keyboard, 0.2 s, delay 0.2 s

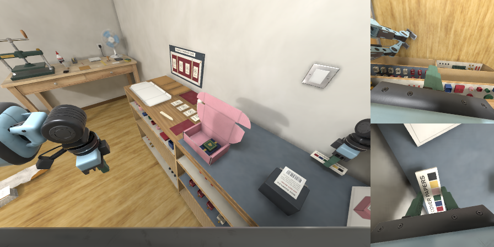R 671 510 314, -1 100 1, -87 0 -50, 44. L -279 400 220, 0 100 1, -50 -1 87, 0. Base. Head 0 41. Camera 584, 0 66 75, 100 0 0

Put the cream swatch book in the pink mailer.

R> a4 r38 x4
